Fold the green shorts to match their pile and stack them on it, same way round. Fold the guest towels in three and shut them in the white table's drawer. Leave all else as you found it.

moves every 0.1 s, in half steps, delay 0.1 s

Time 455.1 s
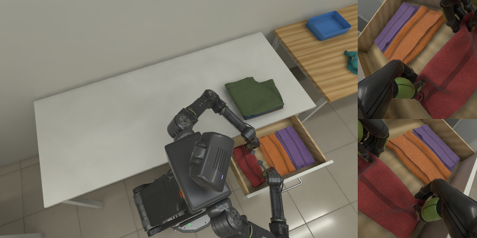C565 R625839310475597495579524556002t512543622i521559626m502561627r487551622l472553609e606779223 L607840354474596496404474493000t529449620i519438627m504453622r487451622l472449609e541772405

hold
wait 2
R500500502500500498500t508531483i498477490m502485493r500500499l500501500 L500500500502500498500t492477485i501528488m500502499r500499500l500499500
R502502502499500496500t506515494i499487495m502492496r500505500l499506501 L502504502t490493496i501517494m500495502r500493500l499494500
R505504503501500496500t503495501i498500499m502500498r500510500l499508500 L504504501503500495500t487513503i502504497m500487503r500489500l499489500
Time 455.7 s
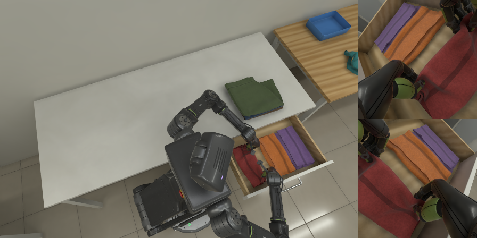C565 R625839311476597494580523556002t512543622i524558626m503561627r487552622l472553609e606779223 L608841354475597497404475493000t528449620i518438627m504453622r487450622l472448609e541772405

R505504503501500496500t503489502i497504499m501501498l500507500 L506502501503500495500t487517504i503502498m500488503r500492500l500492500
R505502503501500496500t504476502i498516499m501513499r501516499l501512500 L504500501501500494500t485530504i503488499m500479502r500484500l501485500
R502500502501500494500t502476501i499517499m500515499l500513500 L504500501501500494500t489528500i502484499m500479500l500487500
R502498502501500494500t500487500i500510500m500509500r500510500l500510500 L504500501501500496500t496516500i500489500m500488500r500489500l501490500
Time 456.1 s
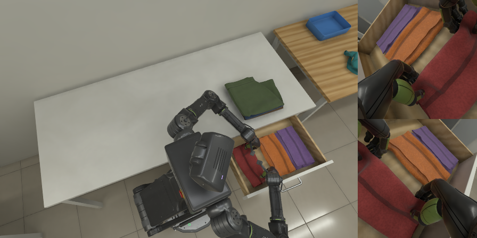C565 R627840311479598495580520556029t516525624i521569625m504569625r488568622l472566610e606780223 L609841355478598498403478492026t515474624i522433625m504432625r487434622l472433610e541773405

R502498502501500496500t499499500i501501500m500501500l500507500e504496501 L504498501503500495500t501502500i499497500m500498500r500495500l500494500
R505498503501500496500r500501500 L504498501503500493500t503496501i499501501
R505496503503502493500t500503500 L504498501m500502500
R503496504 L502498502501500496500i500501500e502494502
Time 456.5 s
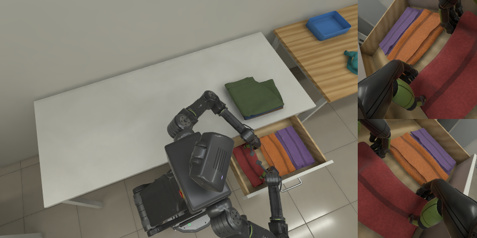C565 R628840312483598496581517556039t515519624i521574625m504573625r488574622l472575610e606780223 L611842355482598500402482492040t514481624i521426626m504426625r487427622l472425610e540773405

R502498502501500496500 L502498502501500494500
R504498501501500494500 L504498501501500494500
R502498502503500493500 L504498501501500496500
R502498502503500495500 L504496499503500495500
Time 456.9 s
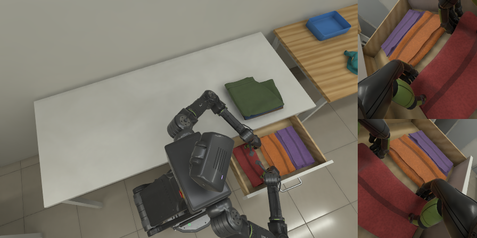C565 R629840312487599497582513556038t515520624i521573625m504573625r488573621l472576609e606780223 L612842355485599500401485492038t515480625i521427625m504427625r487426622l472424610e540773405

R502498500501500496500 L502498500503500495500
R500498500 L500498500
hold
hold
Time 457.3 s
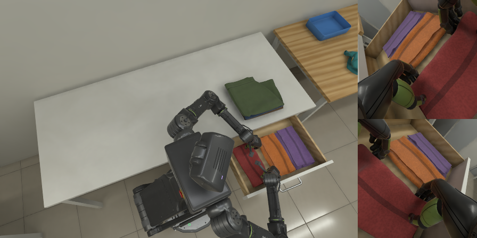C565 R630840313489599498582510556038t515520624i521573625m504573625r488573621l472576609e605780223 L613842356488599502401488492038t515480625i521427625m504427625r487426622l472424610e540773405

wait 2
R507498503502500498500 L504498501499500496500
R513498506503500495500 L511498504501502494500
R520494509503500493500 L518494507503502493500
R524492508502500491500 L522490508502502491500
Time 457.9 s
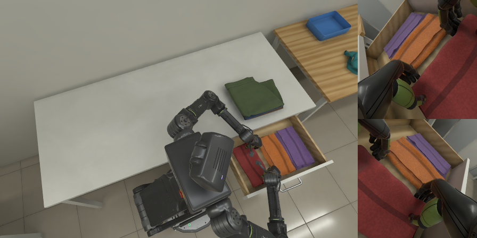C565 R631840313490600499582508556038t515520624i521573625m504573625r488573621l472576609e605780223 L614842356490599502401490492038t515480625i521427625m504427625r487426622l472424610e540773405

R522486508504500491500 L521486506502500491500
R518480507504500491500 L517480505502500491500
R515470503503500493500 L513470504501500494500
R511462502501500496500i500501500m500501500r500499500l500498500 L509462504501500494500t500498500r500502500l500502500
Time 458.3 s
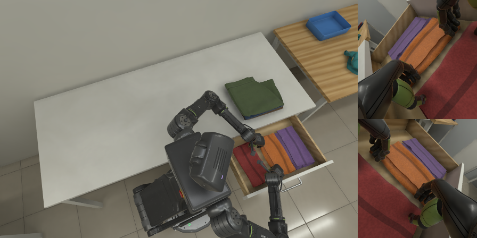C565 R636838315496600502582502556038t515520624i521573625m504573625r488573621l472576609e606780224 L619839357495600504400496493038t515480625i521427625m504427625r487426622l472424610e541773405

R506460501501500496500t500508499i499497500m500498500 L506460501t501493499i500503500m500501500
R502462500501500496500t500502500i500498500r500499500 L502462500502500498500t500498500i500501500m500500501r500501500
R500462500t501512498i500494499m500497499 L500462500502500498500i500501500m500502500
R500460498t500498500i500500501m500500501 L498462498t500502500e504480509
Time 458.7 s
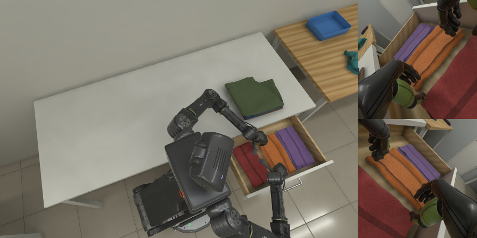C565 R638830315500600503583499556032t515525624i521572625m504572625r488573621l472574609e607778223 L621831358499600505400499493033t515476624i521429625m504427625r487428622l472426610e541770406

R498462498500500498500t500496501i500501501m500500501e511482496 L498462498502500498500
R497464496500500498500 L498462498
R500462498502500498500 L498462498500502498500
R500462498502500498500 L498462500500502498500
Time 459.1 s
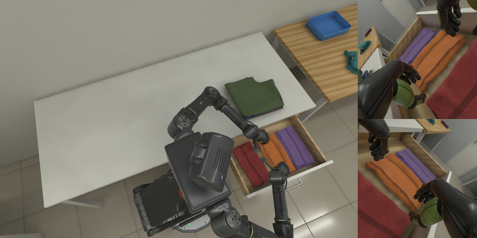C565 R638822315501600503583498556034t515523624i521571626m504571626r488572621l472574610e609774222 L621823358500600506400501493034t515478624i521428625m504429625r487428622l472426610e542766408

R498462498 L498462500
R499462496500500498500 L498462498502500498500
R499462496 L498462498
R499460496502500498500 L498462498
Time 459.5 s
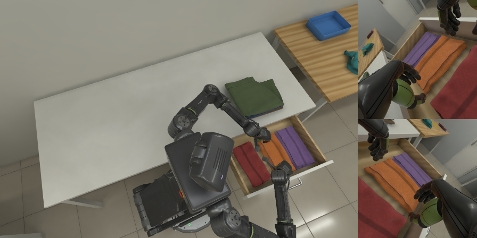C565 R639814314502600504583496556034t515522625i521571626m504571626r488572621l472574610e610772221 L621816358502600506400502493034t515478624i521429625m504429625r487428622l472426610e542763409

R497462496 L496464501500500498500
R497468496500500498500 L496466499
R498474498500500498500 L498472498502500498500
R498480498 L498482498e504486501
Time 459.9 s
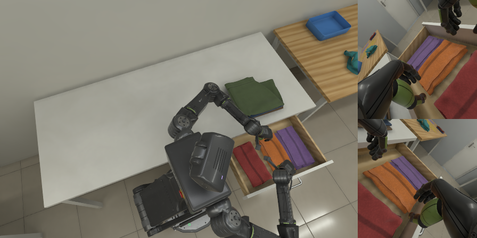C565 R639807314504600504583495556034t515522625i521571626m504571626r488572621l472574610e611769221 L621808358503600506400504493034t515478624i521429625m504429625r487428622l472426610e542760410

L498490498
hold
R498498500
hold
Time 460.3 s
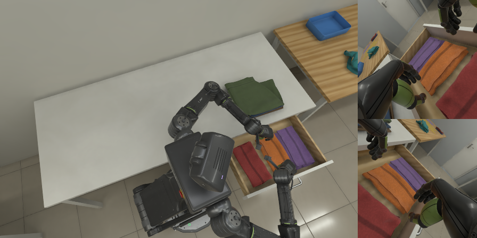C565 R638805313504600504583494556034t515522625i521571626m504571626r488572621l472574610e611768220 L621806357504600507400504494034t515478624i521429625m504429625r487428622l472426610e543759410

hold
hold
R501498492504498497500t500501500i500499500m500499500r500498500l500499500 L498492500
R505498481507494495500 L496486503498500498500
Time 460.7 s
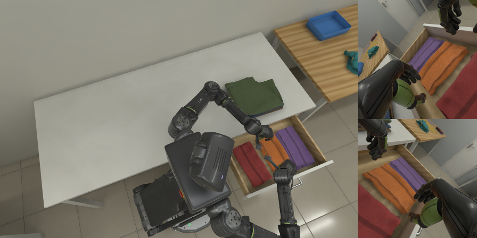C565 R639804314504600505582494556034t515522625i521571626m504571626r488572621l472574610e612768221 L621806357504600507400504494034t515478624i521429625m504429625r487428622l472426610e543759410

R507498470511490492500 L494478503
R510498464517486491500 L492474503
R512500457519482490500 L493470505499498496500
R512500455520482488500 L491468506497498496500
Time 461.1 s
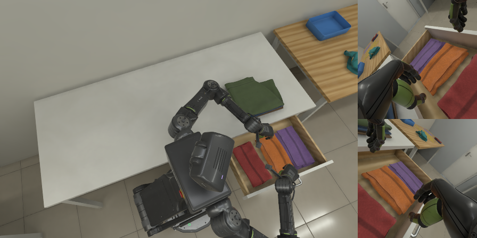C565 R641805307509599514577484562032t515523625i521570626m504570626r488570621l472573610e607767210 L620802358505600506400505493034t515478624i521429625m504429625r487428622l472426610e542757411

R512500457520482488500 L491468506497500496500
R513500459520482488500 L493470505497500496500
R513500459520482488500 L493470507
R513502459520482488500 L491472506498500498500
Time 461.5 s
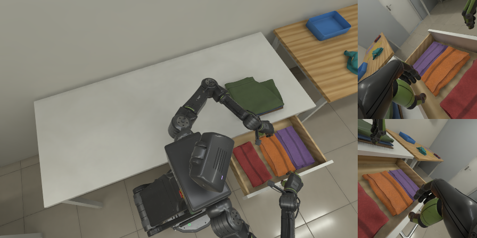C565 R644805299515594530565468569032t515523625i521570626m504570626r488570621l472573610e599762196 L619795359507600504401508492034t515478624i521429625m504429625r487428622l472426610e540755413

R513504461520482488500 L491472504
R513506463520482488500 L493472505
R514508465520484488500 L493474507
R514510465518486488500 L493478505
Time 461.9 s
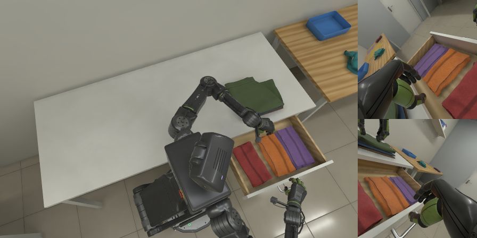C565 R647807291518588545552453572032t515523625i521570626m504570626r488570621l472573610e593755188 L617790360508600503401508492034t515478624i521429625m504429625r487428622l472426610e538752415

R514514465518486488500e510468500 L493480505
R516518465520482488500 L493476505e495484507
R510526468520480488500 L491476506e495482507
R511526472520480488500 L491476506
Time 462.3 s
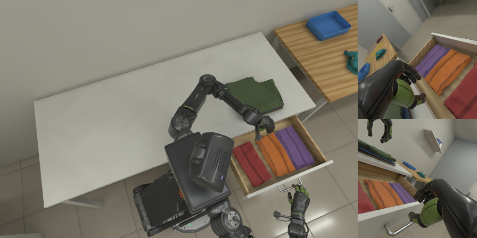C565 R651810284519579559538439570032t515523625i521570626m504570626r488570621l472573610e594749187 L616785361508600503401508493034t515478624i521429625m504429625r487428622l472426610e538750416

R510532476518482488500 L491476506
R511530482518482488500 L493472505
R508536488518484488500 L491470506
R509542492516486489500 L491470508
